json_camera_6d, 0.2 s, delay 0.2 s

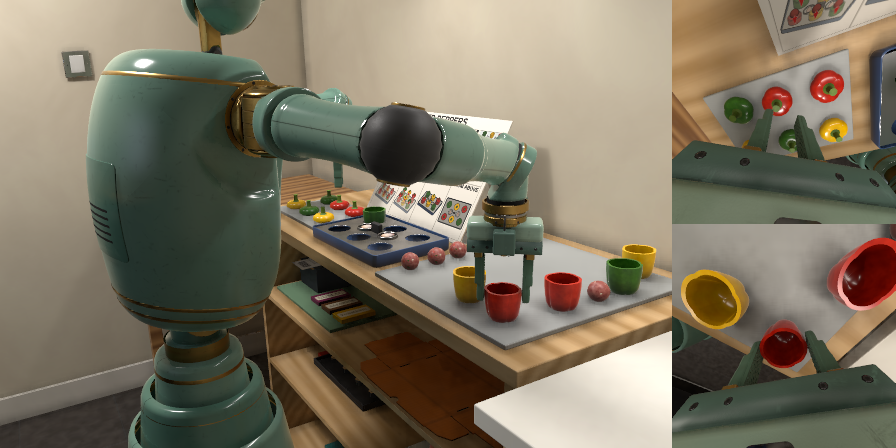R 265 109 983, 5 96 27, 96 3 -27, 58. L 8 -117 1707, 5 96 27, -7 28 -96, 31. Base. Camera 1244, -6 -96 -27
{"right": {"position": [0.265, 0.109, 0.983], "rotation": [0.269, -0.275, 0.923, 0.962, 0.029, -0.272], "gripper": 0.058}, "left": {"position": [0.008, -0.117, 1.707], "rotation": [0.997, -0.028, -0.079, -0.068, 0.277, -0.959], "gripper": 0.031}, "base": [0.000, 0.000, 0.000]}

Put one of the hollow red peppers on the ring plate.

{"right": {"position": [0.266, 0.105, 0.982], "rotation": [0.268, -0.276, 0.923, 0.962, 0.027, -0.272], "gripper": 0.053}, "left": {"position": [0.008, -0.117, 1.707], "rotation": [0.997, -0.028, -0.079, -0.068, 0.277, -0.959], "gripper": 0.031}, "base": [0.000, 0.000, 0.000]}
